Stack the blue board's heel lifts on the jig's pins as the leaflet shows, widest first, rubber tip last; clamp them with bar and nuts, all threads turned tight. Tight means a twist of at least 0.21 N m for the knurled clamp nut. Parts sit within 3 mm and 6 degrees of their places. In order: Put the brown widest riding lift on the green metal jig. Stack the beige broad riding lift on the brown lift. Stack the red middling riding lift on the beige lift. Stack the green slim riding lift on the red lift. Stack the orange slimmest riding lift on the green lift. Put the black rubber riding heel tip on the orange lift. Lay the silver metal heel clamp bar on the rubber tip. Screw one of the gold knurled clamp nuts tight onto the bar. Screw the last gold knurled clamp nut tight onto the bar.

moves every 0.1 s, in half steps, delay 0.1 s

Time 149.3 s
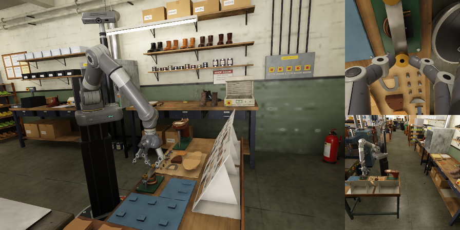C512 R466617496500600500414500551022t500476675i530612667m500521678r470617664e406470513

hold
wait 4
R498498499500546500500
R498498499500594500500
R500500500500612500500
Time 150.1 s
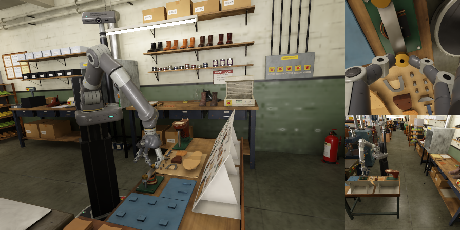C512 R466617496500600500429500570022t500475676i530612667m500521678r470617664e407470514

R500500500500616500500
R500498500500614500500
R500498500499614502500
R500500500499616502500
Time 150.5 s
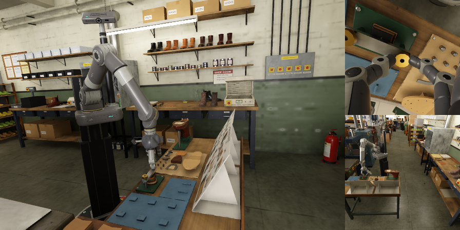C512 R466617496500600500520500598022t500476675i530612667m500521678r470617664e414467522

R500500500500614500500e533494540
R500498500500614500500
R500500500500614500500
R500500500500614500500
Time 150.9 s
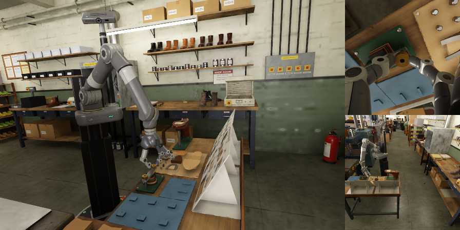C512 R466617496500600501583500556022t500476676i530612667m500521678r470617664e419467529

R498498499499614502500
R501500498499614502500
R501500498500614500500
R498498499500614500500
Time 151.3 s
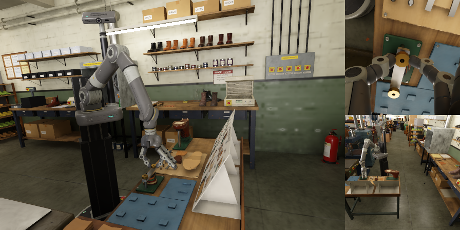C512 R466617496500600500596500471022t500476676i530612667m500521678r470617664e426467537

R498500499499612502500e534510547
R498500499499614502500
R498500499498614499500
R498500499500614500500
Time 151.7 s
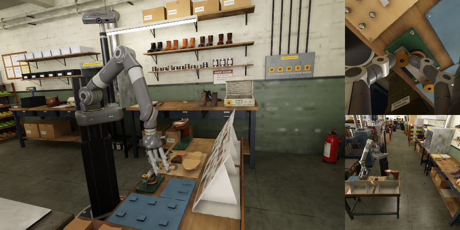C512 R466617496500600500538500408022t500476676i530612667m500521678r470617664e433469546

R499500497500614500500
R498500499500614500500
R498500499500614500500e533528551
R498500499500614500500
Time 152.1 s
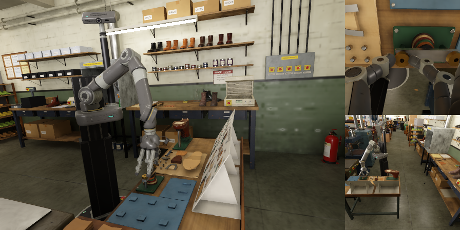C512 R466617496500600500443501418022t500475676i530612667m500521678r470617664e441475558

R498500499499614502500
R498500499499614502500
R498500499498614499500
R498500499498612499500
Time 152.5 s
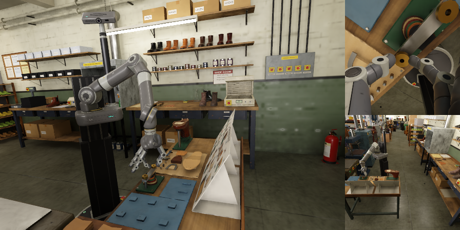C512 R466617496500600500400500492022t500475676i530612667m500521678r470617664e447482568

R498500499500610500500
R498500499500610500500
R498500499500610500500
R498500499500608500500e519550536
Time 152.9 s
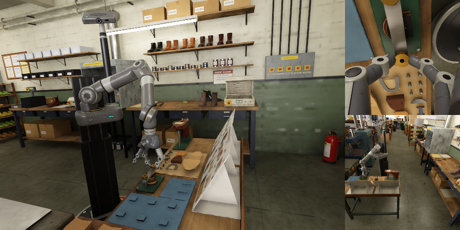C512 R466617496500600500421500562022t500475676i530612667m500521678r470617664e451489574

R498500499500604500500
R498500499500604500500
R498500499500604500500
R498500499500588500500
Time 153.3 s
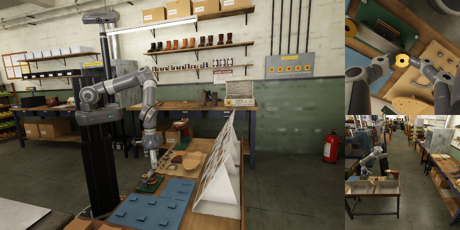C512 R466617496500600500491500600022t500476676i530612667m500521678r470617664e454499582

R498500499499546502500
hold
R498500499500500500500
hold
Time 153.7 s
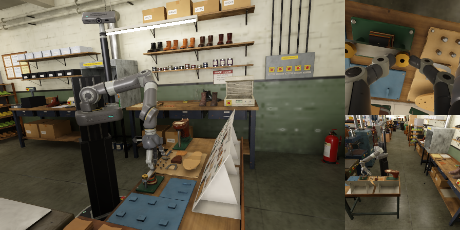C512 R466617496500600500521500598022t500476676i530612667m500521678r470617664e455504585

Rt500509497i500502498m500486495
Rt500502499i500501500m500497499r500501500
R498500499500492500500t500499500m500501500
R498500499500476500500t500497500m500502500
R498500499500452500500t500496500i500501500m500503500r500500501
